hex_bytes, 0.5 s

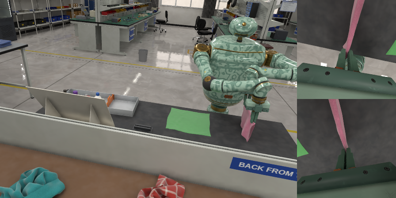R 623 594 989, 6 100 -2, 97 -6 -24, 2. L 674 594 1203, 7 100 -2, -97 8 23, 8. Base. Camera 1531, 3 45 89, 100 -7 0

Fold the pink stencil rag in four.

8084B7A726C0802804F66801B64A6393C80C7FCF40800800800
